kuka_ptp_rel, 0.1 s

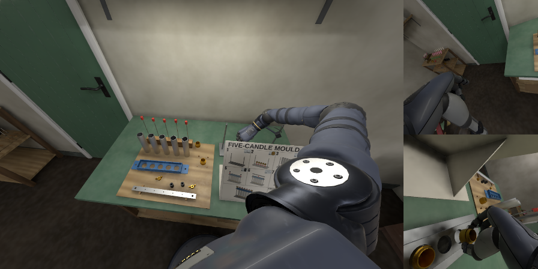R joints 56 81 -95 67 150 -63 -142, 398 -523 63, 28 5 -96, -5 100 4, 17, tips 15 25 124, 15 68 125, 7 45 62, -10 43 56, -22 42 51. L joints 2 79 45 114 85 -102 16, 391 470 463, 0 0 -100, -100 0 0, 72, tips 15 12 123, 16 -105 124, 6 -43 74, -10 -40 66, -22 -39 60. Torso joints 759. Base. Head -35 47. Camera 117 -46 690, 56 -39 -73, -57 -82 0

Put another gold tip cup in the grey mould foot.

R: PTP_REL {A1 -0.07, A2 -0.18, A3 -0.01, A4 -0.11, A5 0.02, A6 0.10, A7 -0.01}
R: GRIP(1.0)
L: PTP_REL {A1 -0.03, A2 -0.01, A3 -0.05, A4 -0.08, A5 -0.03, A6 0.06, A7 -0.07}
L: GRIP(71.5)
